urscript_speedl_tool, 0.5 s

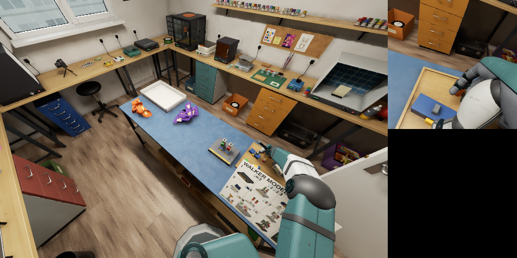R 460 814 438, -30 93 21, 83 14 55, 30, tips 15 16 124, 15 78 125, 7 44 74. Base. Head 77 52. Camera 1688, 0 79 62, 100 0 0

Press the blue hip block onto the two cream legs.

speedl(in_tool([-0.013, 0.006, 0.088, 0.01, -0.01, -0.02]), a=5)
rq_move(172)
set_thumb([-0.002, -0.019, 0.002])
set_index([-0.002, 0.015, 0.002])
set_middle([0.000, 0.000, 0.005])
set_base([0.000, 0.000, 0.000])
set_head([0.00, 0.00])
